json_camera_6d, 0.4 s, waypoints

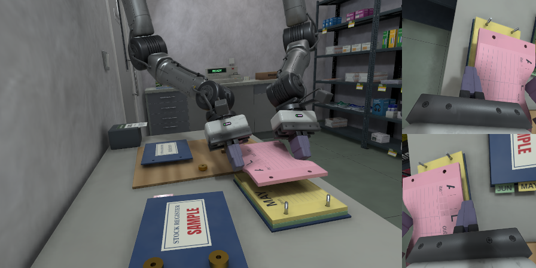R 80 65 543, 26 89 -38, -96 23 -13, 0. L 232 47 569, 8 91 -41, -98 0 -19, 0. Base. Camera 1119, -7 -97 -25
{"right": {"position": [0.080, 0.065, 0.543], "rotation": [0.029, -0.404, -0.914, -0.965, 0.227, -0.131], "gripper": 0.000}, "left": {"position": [0.232, 0.047, 0.569], "rotation": [0.172, -0.416, -0.893, -0.982, 0.004, -0.191], "gripper": 0.000}, "base": [0.000, 0.000, 0.000]}

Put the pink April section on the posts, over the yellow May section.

{"right": {"position": [0.084, 0.069, 0.535], "rotation": [0.028, -0.401, -0.916, -0.963, 0.233, -0.132], "gripper": 0.000}, "left": {"position": [0.233, 0.051, 0.560], "rotation": [0.173, -0.415, -0.893, -0.982, -0.002, -0.189], "gripper": 0.000}, "base": [0.000, 0.000, 0.000]}
